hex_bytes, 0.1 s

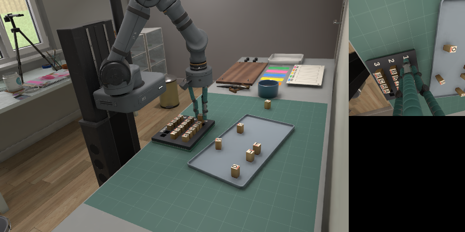R 59 484 965, 0 100 1, 100 0 -4, 24. Base. Camera 546, -5 44 90, 99 11 0

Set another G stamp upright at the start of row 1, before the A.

7F880382C800800800E46800800800
